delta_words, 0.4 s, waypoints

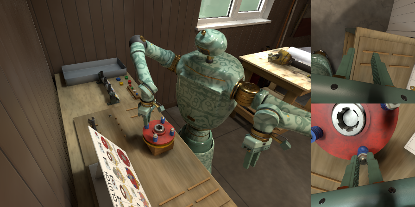R -11 665 705, 1 100 0, -42 1 -91, 16. L 405 612 427, -10 94 -33, -88 -24 -42, 32. Base. Camera 832, 3 61 79, 100 -5 0

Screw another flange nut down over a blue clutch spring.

R right 0 tipaway 0 open 12 L right 0 B500500500
